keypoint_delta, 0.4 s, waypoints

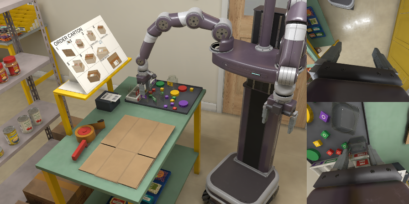R -128 992 1615, 1 100 0, -50 0 -87, 57. L 439 776 939, 0 100 0, 72 0 -70, 94. Base. Camera 1080, -4 56 83, 100 8 0

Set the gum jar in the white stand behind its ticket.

R500460560467500500533500500 L501500500499501499499500499 B500500501
